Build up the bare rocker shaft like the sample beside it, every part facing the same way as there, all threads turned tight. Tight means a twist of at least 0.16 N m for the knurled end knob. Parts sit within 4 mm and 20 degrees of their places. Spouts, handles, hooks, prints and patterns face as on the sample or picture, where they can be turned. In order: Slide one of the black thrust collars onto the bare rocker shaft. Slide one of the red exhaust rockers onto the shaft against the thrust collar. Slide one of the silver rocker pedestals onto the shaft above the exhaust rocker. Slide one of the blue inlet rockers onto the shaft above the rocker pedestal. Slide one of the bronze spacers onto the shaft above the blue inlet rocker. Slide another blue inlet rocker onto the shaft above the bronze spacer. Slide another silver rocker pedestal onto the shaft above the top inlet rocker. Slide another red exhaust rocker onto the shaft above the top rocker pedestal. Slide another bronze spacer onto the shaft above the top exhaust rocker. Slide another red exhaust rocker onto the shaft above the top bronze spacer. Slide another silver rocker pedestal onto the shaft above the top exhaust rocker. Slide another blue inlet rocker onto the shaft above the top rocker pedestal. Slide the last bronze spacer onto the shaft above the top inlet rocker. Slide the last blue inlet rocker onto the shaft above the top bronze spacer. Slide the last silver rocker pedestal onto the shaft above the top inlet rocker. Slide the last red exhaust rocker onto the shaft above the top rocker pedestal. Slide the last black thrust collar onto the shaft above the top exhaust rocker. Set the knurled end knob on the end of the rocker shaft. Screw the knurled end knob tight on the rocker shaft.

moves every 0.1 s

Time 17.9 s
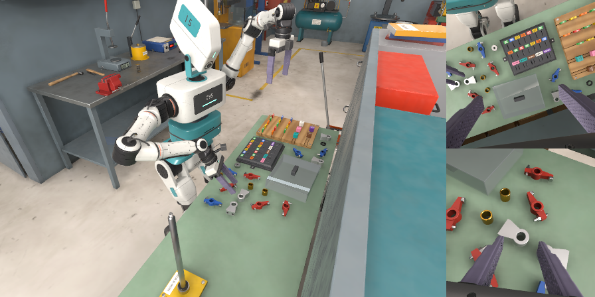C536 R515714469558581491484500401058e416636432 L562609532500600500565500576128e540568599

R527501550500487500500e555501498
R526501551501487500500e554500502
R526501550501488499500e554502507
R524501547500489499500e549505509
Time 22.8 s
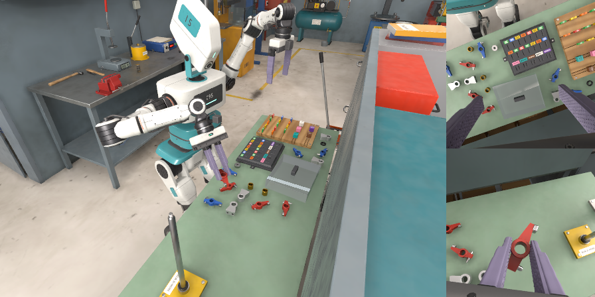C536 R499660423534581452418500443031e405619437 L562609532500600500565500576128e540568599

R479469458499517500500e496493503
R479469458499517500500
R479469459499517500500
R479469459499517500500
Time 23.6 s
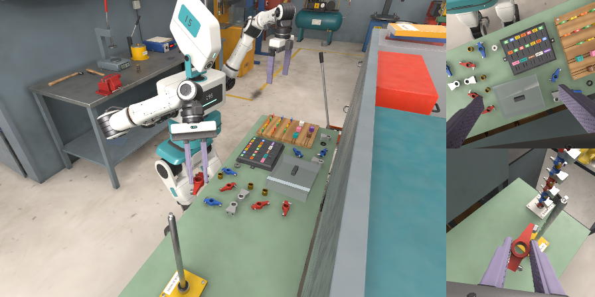C536 R480633387506581442401500490031e409613438 L562609532500600500565500576128e540568599

R478473458499516500500e514484503
R477479455499515500500
R476487454499514500500
R478496456498511501500
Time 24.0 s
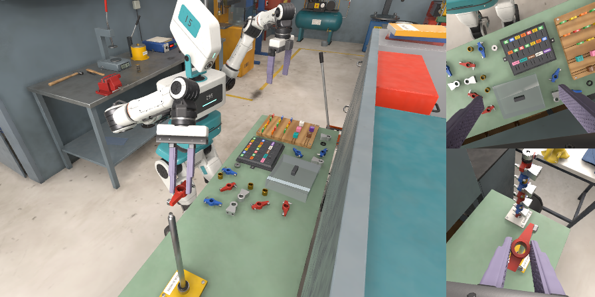C536 R469626368493582443401500512031e416607439 L562609532500600500565500576128e540568599

R481502461498508501500
R487506472499505500500
R494509484499503500500
R498506494
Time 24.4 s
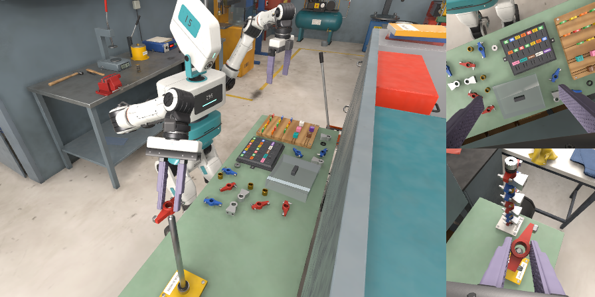C536 R464629358489581443402500519031e419608438 L562609532500600500565500576128e540568599

R500502498
hold
hold
R501507501
R501514501
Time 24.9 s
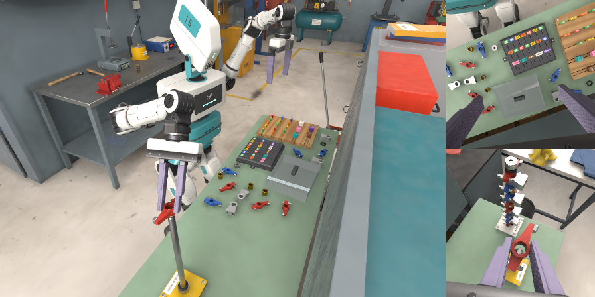C536 R465630358489581442402500519031e419609438 L562609532500600500565500576128e540568599

R500518501
R499519501
R500524500
R500531500
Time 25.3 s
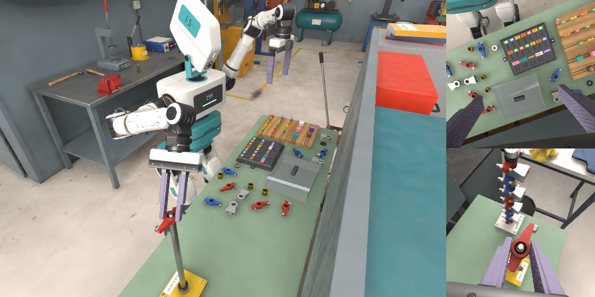C536 R464639358489581442402500519031e415613436 L562609532500600500565500576128e540568599

R500540500
R500547500e487515498
R500549500
R500549501
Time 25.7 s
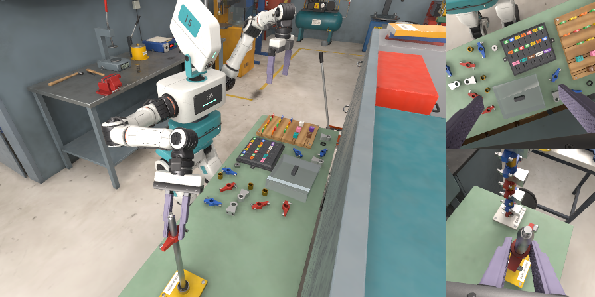C536 R465658358489581442402500519031e410620435 L562609532500600500565500576128e540568599

R500550501
R500550500
R500549500
R500549500
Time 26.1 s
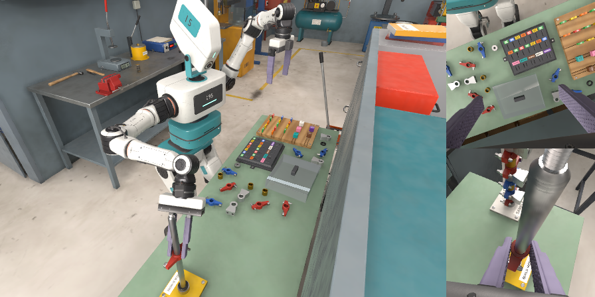C536 R465681358489581442402500519031e407627435 L562609532500600500565500576128e540568599

R500549500
R500549500e501511499
R500548501e505509498
R500547501e506511498
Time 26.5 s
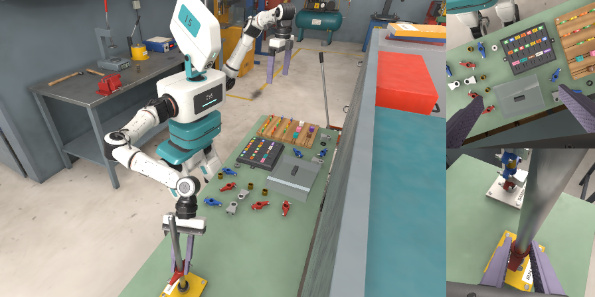C536 R465702358489581442402500519031e409632434 L562609532500600500565500576128e540568599

R500542500e507511498
R500534500e507510498
R500523501e505506499
R500515501500500500526
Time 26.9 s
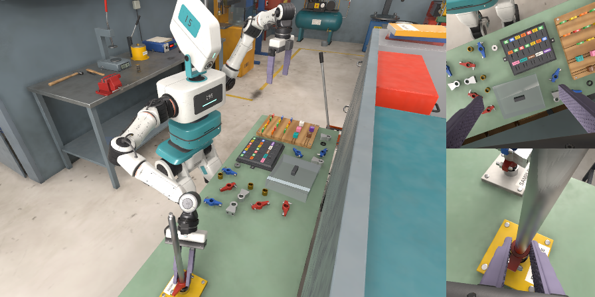C536 R465718358489581442402500519031e412637433 L562609532500600500565500576128e540568599

R500507500
hold
hold
hold
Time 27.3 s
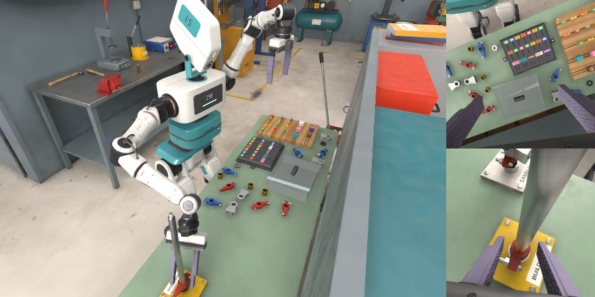C536 R465720358489581442402500519057e412637433 L562609532500600500565500576128e540568599

hold
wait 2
R501493508
R503486518500500500505
R507480529
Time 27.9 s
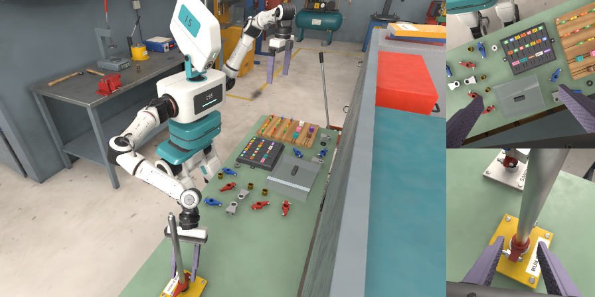C536 R466716363489581442402500519057e410636433 L562609532500600500565500576128e540568599

R511478537500501500500
R517484543500503500500
R522492547500505500500e515495497
R526499549500505500500e524494496
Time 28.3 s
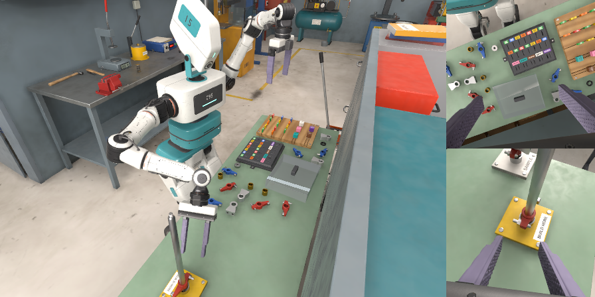C536 R474710382487581442403501523062e410634433 L562609532500600500565500576128e540568599

R527502549501506501500 Le501501500
R527503549501506501500
R528503549501506500500
R527505548501506500500
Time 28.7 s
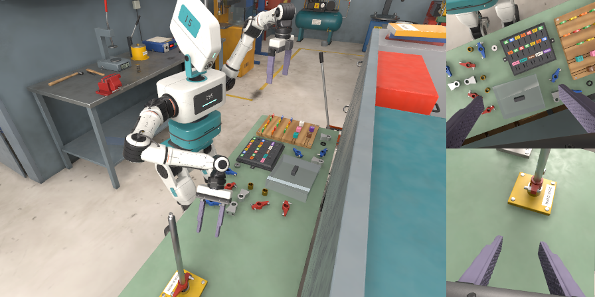C536 R486711404481581444405500532062e426632432 L562609532500600500565500576128e540568599

R527504548500505500500
R527503548500505500500
R527503548501506500500
R527503548501506500500
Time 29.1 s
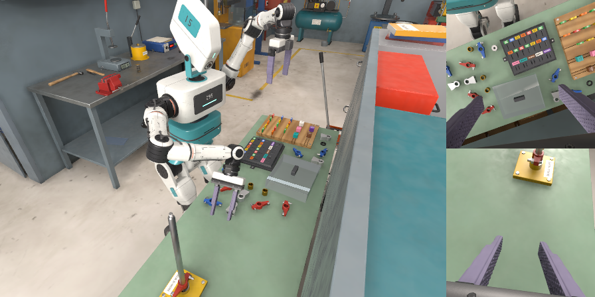C536 R498712424477581446408500540062e445635434 L562609532500600500565500576128e540568599

R528503548500506500500
R528503548500505500500e548500520
R527503548500505500500e548494524
R527503548500506500500e546490528
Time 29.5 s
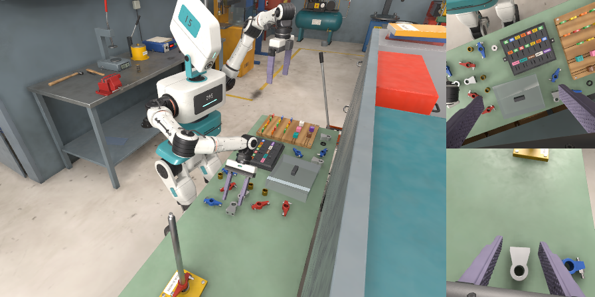C536 R510713445472581448412500547062e466636442 L562609532500600500565500576128e540568599

R527503547501506500500e544489532
R525503544501505500500e540492534
R522502539500504500500e531499530
R516502529500503499500e522497524
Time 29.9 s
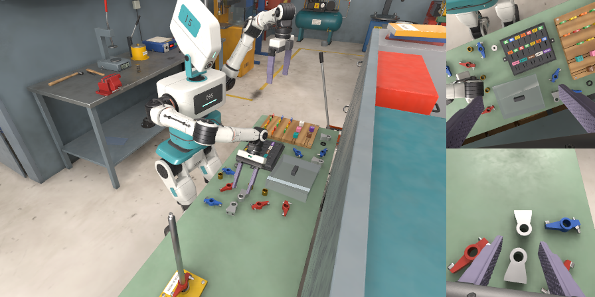C536 R521715464468580450416500554062e484633456 L562609532500600500565500576128e540568599

R511502519501502499500e514494517
R506500509e507495509
hold
hold
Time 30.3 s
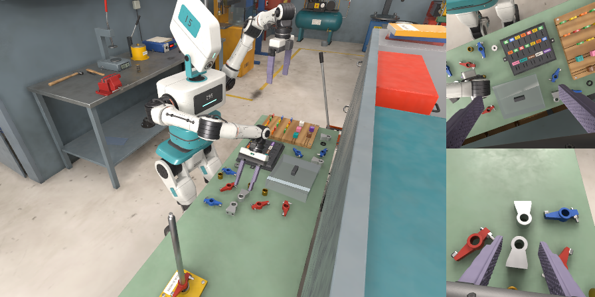C536 R523715467468581451416500555062e488631461 L562609532500600500565500576128e540568599

hold
R497509495
R494518491
R493523490
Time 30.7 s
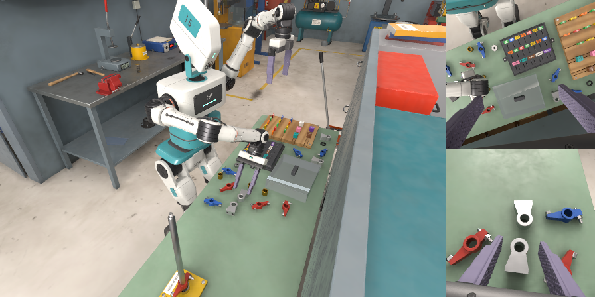C536 R521720465468581451416500555062e487633459 L562609532500600500565500576128e540568599

R495525492
R497522495
R499517498500500500460
R500510500500500500460
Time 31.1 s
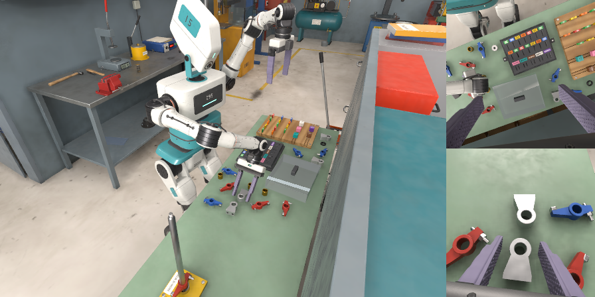C536 R520729463468581451416500555062e486638459 L562609532500600500565500576128e540568599

R500504500500499500460
R500501500
R500500500500500500460
R500500500500500500465
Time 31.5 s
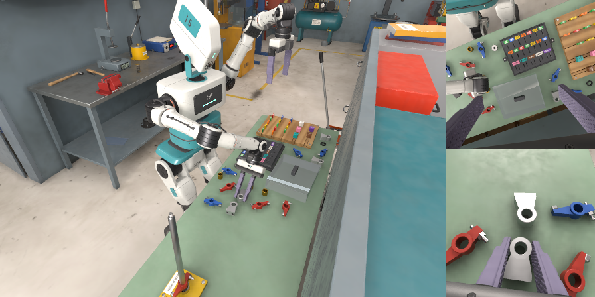C536 R520729463468581451416500554035e486639459 L562609532500600500565500576128e540568599

hold
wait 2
R500490499
R499479498
R497467492500497500500
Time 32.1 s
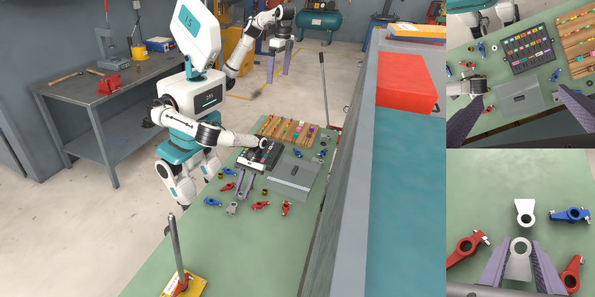C536 R520723462469581450415500553035e486636458 L562609532500600500565500576128e540568599

R493460486500493500500
R489459476500489500500
R485461469500485501500
R483463465500484501500
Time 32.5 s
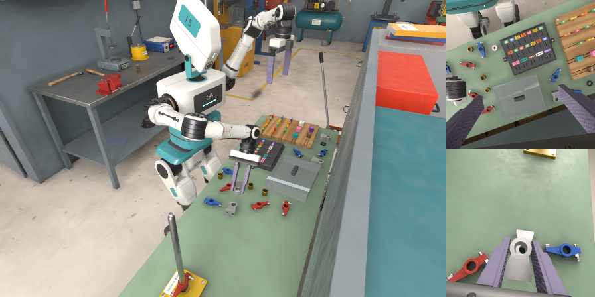C536 R514706451479581446407500536035e474623449 L562609532500600500565500576128e540568599

R484464465499483500500
R484464465499483500500e452473481
R484464465500483501500e448476484
R484464465500484501500e444482486
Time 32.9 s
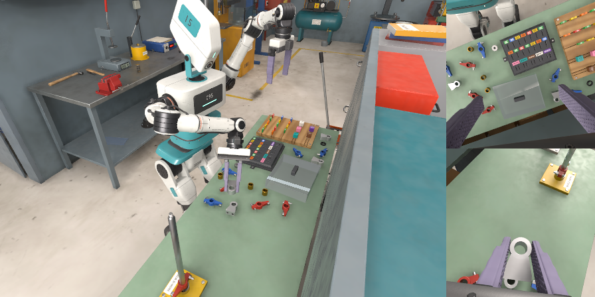C536 R507690436494581442401500511035e453612440 L562609532500600500565500576128e540568599

R483464465500484501500e442488489
R484464466500483500500e440493492
R484464466499483500500
R484464466499483500500
